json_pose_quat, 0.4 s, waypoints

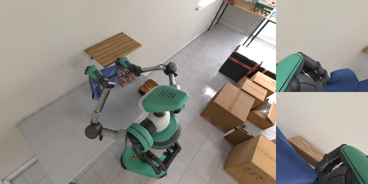R 618 -111 363, 70 0 -72, 72 1 70, 0, tips 13 49 120, 25 55 125, 4 58 126, -13 50 122, -28 52 109. L 617 148 448, 70 1 -71, -71 -1 -70, 0, tips 17 -53 119, 25 -55 125, 4 -55 124, -13 -51 122, -27 -52 109. Base. Camera -54 508 1225, 33 -50 -80, -73 -67 11
{"right": {"position": [0.618, -0.111, 0.363], "rotation": [0.267, 0.650, 0.660, 0.266], "gripper": 0.000, "thumb": [0.013, 0.049, 0.120], "index": [0.025, 0.055, 0.125], "middle": [0.004, 0.058, 0.126], "ring": [-0.013, 0.050, 0.122], "little": [-0.028, 0.052, 0.109]}, "left": {"position": [0.617, 0.148, 0.448], "rotation": [0.270, -0.659, 0.650, -0.267], "gripper": 0.000, "thumb": [0.017, -0.053, 0.119], "index": [0.025, -0.055, 0.125], "middle": [0.004, -0.055, 0.124], "ring": [-0.013, -0.051, 0.122], "little": [-0.027, -0.052, 0.109]}, "base": [0.000, 0.000, 0.000]}

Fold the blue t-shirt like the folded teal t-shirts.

{"right": {"thumb": [0.019, 0.071, 0.108], "index": [0.020, 0.037, 0.117], "middle": [0.005, 0.047, 0.120]}, "left": {"thumb": [0.020, -0.070, 0.109], "index": [0.020, -0.038, 0.117], "middle": [0.004, -0.047, 0.121]}, "base": [0.000, 0.004, 0.000]}
